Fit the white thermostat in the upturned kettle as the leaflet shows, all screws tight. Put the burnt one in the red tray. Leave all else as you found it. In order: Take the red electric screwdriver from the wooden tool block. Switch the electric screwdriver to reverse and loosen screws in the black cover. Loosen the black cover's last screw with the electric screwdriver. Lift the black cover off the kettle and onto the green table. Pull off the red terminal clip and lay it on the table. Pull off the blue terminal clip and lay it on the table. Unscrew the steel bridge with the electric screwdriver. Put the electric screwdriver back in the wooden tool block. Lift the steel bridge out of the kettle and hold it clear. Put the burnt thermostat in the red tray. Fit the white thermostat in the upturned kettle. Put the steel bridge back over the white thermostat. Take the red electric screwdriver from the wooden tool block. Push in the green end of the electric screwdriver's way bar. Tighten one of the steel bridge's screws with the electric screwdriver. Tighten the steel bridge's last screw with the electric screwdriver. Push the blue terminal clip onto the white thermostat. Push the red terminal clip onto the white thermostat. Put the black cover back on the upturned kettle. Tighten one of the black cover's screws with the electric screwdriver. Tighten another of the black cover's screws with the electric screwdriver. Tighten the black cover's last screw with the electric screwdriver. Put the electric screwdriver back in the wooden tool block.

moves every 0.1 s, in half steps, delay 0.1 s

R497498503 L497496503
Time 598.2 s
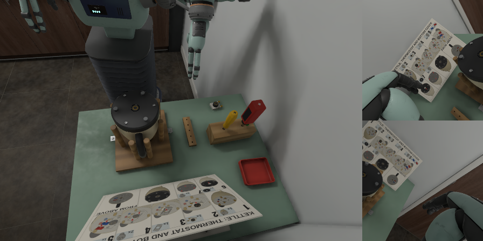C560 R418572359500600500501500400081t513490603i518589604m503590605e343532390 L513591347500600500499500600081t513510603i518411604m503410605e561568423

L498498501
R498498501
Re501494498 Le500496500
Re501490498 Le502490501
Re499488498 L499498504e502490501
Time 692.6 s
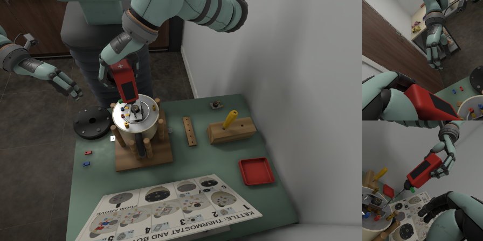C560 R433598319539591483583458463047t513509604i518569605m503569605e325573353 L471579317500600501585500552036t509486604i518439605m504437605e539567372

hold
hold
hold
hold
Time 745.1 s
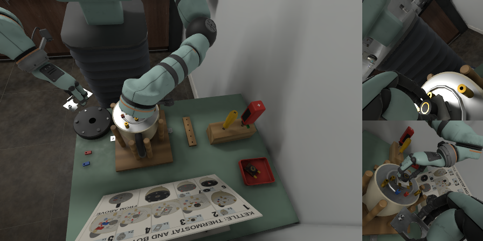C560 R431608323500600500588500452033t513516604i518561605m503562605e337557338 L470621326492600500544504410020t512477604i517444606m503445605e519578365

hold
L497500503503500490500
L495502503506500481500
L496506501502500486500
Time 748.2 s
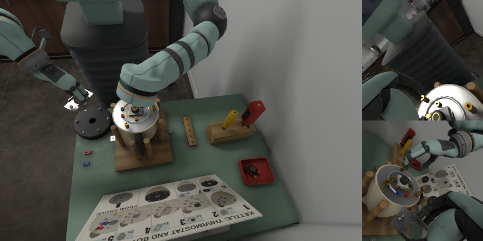C560 R432608323500600501589500454033t513516604i518561605m503562605e337557338 L475611326501600503556502417055t512494605i518427606m504427606e524569363

R555502506500472500500 L547498504500466500500
R562504508500468500500 L544500505500466500500e536514534
R565504507500466500500 L544500505500466500500e535516536
R565502507500466500500 L544498505500464500500
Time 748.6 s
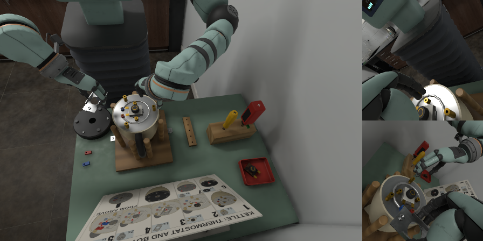C560 R445610324499600501597501475033t513516604i518561605m503562605e347558333 L485611327500600503576501435058t513496605i518426606m504426606e534572370

R564502509500466500500 L542498506501466498500
R564502509500466500500 L542498506501466498500
R565504507500466500500 L543498504500466500500
R563504506500466500500 L543498504500466500500
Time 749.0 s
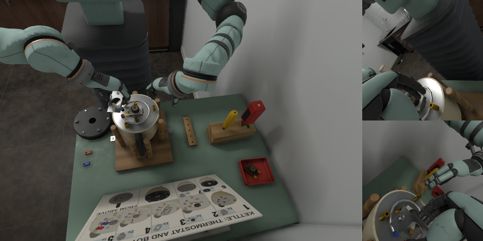C560 R459611326498600501600502501033t513516604i518561605m503562605e362559329 L495611327500600503591501458058t513496605i518426606m504426606e542573379

R555506506500470500500 L543498504500464500500
R536516507499480498500 L543498504500464500500
R515524505 L542498506500466500500
R501514502 L540498506500466500500
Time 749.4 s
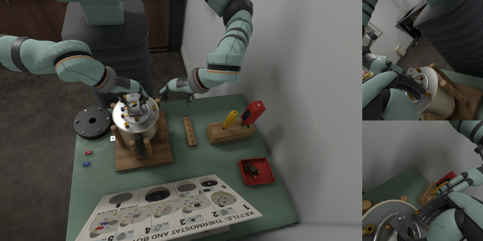C560 R470615327498600501598502520033t513516604i518561605m503562605e376562329 L505611328499600503599501484058t513496605i518426606m504426606e549574388

R498502501500500500500 L538498505500466500500
L540498506500466500500
L543498504501466498500
L543498504501466498500
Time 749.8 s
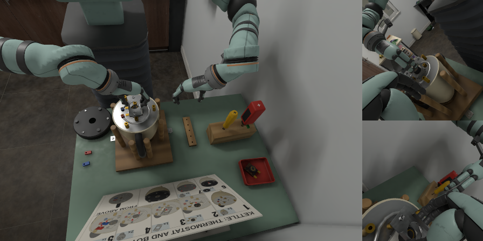C560 R470616326498600501598502521033t513516604i518561605m503562605e377564329 L515611329498600503599501511058t513496605i518426606m504426606e554573397

L541498504500466500500e511504534
Rt502521495i498486496m502493498 L541498504500466500500
L540498506499464498500
L542498506499464498500
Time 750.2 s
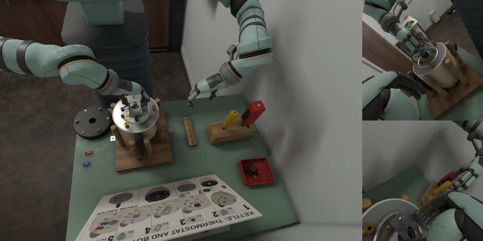C560 R470616326498600501598502520033t513516604i517561605m504562605e377564329 L525612329498600503593501537058t513496605i518426606m504426606e557573405

L543498504500466500500
L541498504500466500500
L541498504499466498500
L541496504499466498500
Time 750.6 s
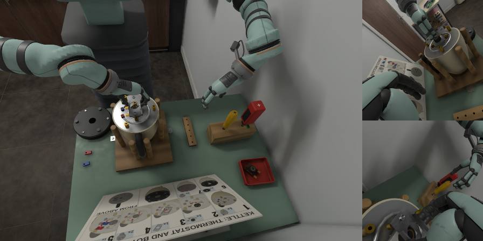C560 R470616326498600501598502520033t513516604i517561605m505561605e377564329 L535612330498600502579501561058t513496605i518426606m504426606e560571413

L540496506501466498500
L540498506501466498500
L543498504498464499500
L541498504498464499500
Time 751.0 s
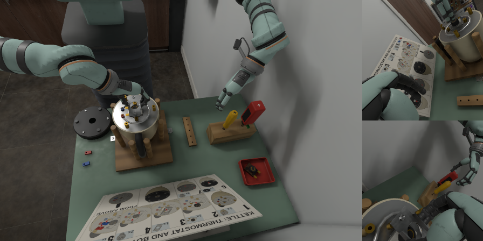C560 R470616326498600501598502520033t513516604i517561605m505561605e377564329 L545612330498600502560500580058t513496605i518426606m504426606e561569419

L540498506501466498500
L541496504501466498500
L541496504499466498500
L540498506499466498500
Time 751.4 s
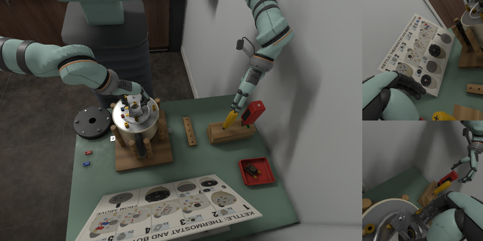C560 R470616326498600501598502520033t513516604i517561605m505561605e377564329 L554612331498600501536500593058t513496605i518426606m504426606e563566424

L541496504499466498500
L543496504501464498500
L540498506500464500500
L541498504498466499500
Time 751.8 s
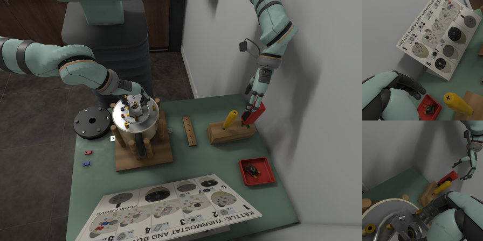C560 R470616326498600501598502520033t513516604i517561605m505561605e377564329 L564612332499600501510499600058t513496605i518426606m504426606e564564427

Ri500487497m499494498 L543496504499466498500
L540496506501466498500
L536498505501468498500
L522496502499480498500
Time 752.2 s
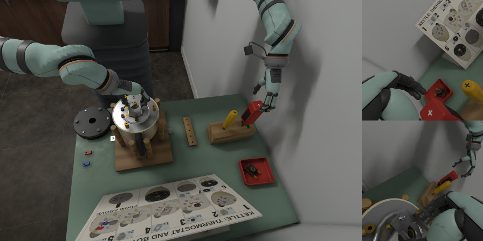C560 R470616326498600501598502520033t513516604i517561605m504561605e377564329 L574613332499600500483500599058t513496605i518426606m504426606e564562428

L506496502
hold
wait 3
L495496503
hold
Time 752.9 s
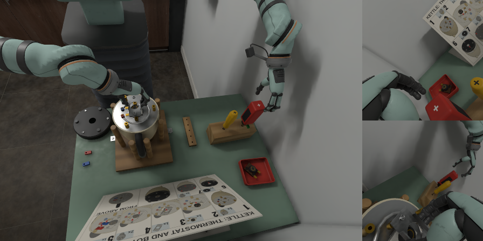C560 R470616326498600501598502520033t513516604i517561605m504561605e377564329 L576613332500600500478500597058t513496605i518426606m504426606e564561428

hold
R496504501498498499500
R494510500499496498500
R496512501 L496496501
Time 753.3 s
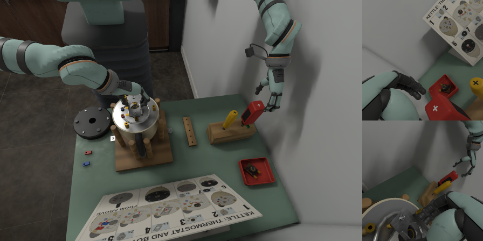C560 R470617326498600500598502521033t513516604i517561605m504561605e377564330 L576613332500600500478500597058t513496605i518426606m504426606e564561428

R498512501
R497512503
R497508503
R498504499
